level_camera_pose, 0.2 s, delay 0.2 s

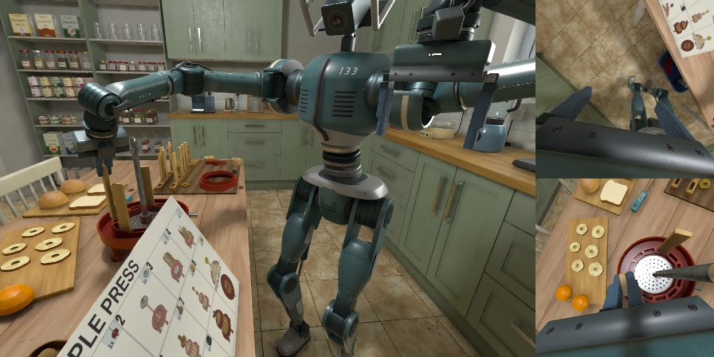R -435 233 655, -33 89 33, 71 1 70, 10. L 236 71 392, 0 100 0, -72 0 70, 110. Base. Camera 490, 1 35 93, 100 -2 0
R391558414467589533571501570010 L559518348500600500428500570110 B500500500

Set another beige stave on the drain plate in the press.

R391560414468589532571501570000
